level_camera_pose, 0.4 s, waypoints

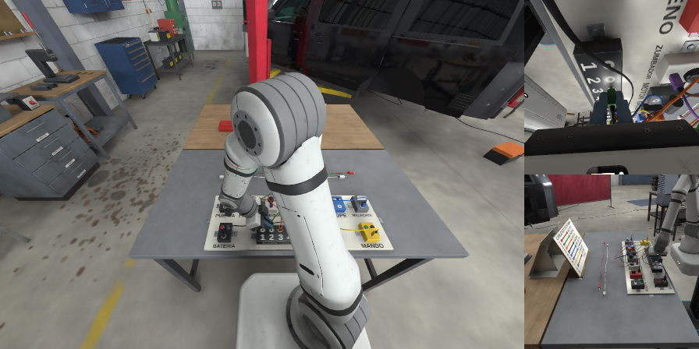R 28 630 338, 55 84 0, 0 0 100, 13. Base. Head 0 46. Camera 1561, 0 72 70, 100 0 0
R507657335555584500500500600013 B500500500 E500500

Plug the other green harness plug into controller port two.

R507664335555584500500500600000
